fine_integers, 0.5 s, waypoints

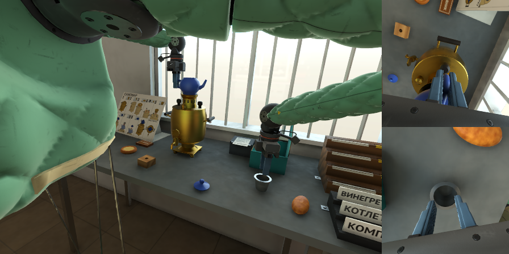R 568 -441 86, 0 1 -100, -94 -34 0, 34. L 743 48 357, 0 0 -100, 100 0 0, 10. Base. Camera -143 -465 437, 87 41 -28, 44 -90 3
56843,-44067,8610,-25683,18013,82,3421,74296,4814,35672,22200,22229,-52,991,0,0,0

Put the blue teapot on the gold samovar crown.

56826,-44058,8625,-25679,18012,79,3421,74326,4768,34937,22172,22189,-119,10,-1,0,-1
